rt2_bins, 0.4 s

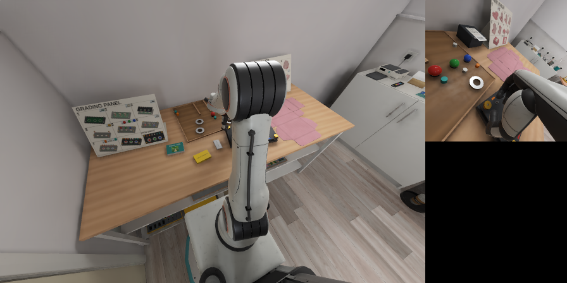R 570 -242 69, 1 0 -100, 23 -97 0, 20, tips 24 38 155, 24 96 157, 9 62 105, -14 57 94, -31 55 85. Base. Camera 11 126 732, 58 -25 -78, -40 -92 0

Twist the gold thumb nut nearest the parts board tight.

0 130 128 129 129 129 185 218 128 128 128 129 128 127 128 128 128 128 128 128 128 128 128 128 128 128
